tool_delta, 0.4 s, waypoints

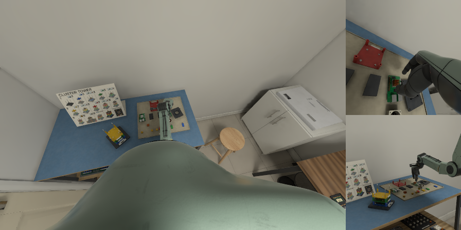R -49 846 591, 5 100 7, 17 -8 98, 25, tips 20 26 149, 20 87 150, 8 52 89, -13 49 80. Base. Camera 912, 0 85 53, 100 0 0

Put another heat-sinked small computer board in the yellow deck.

R506498496496497553501t500500500i500500500m500500500r500500500 B500500500
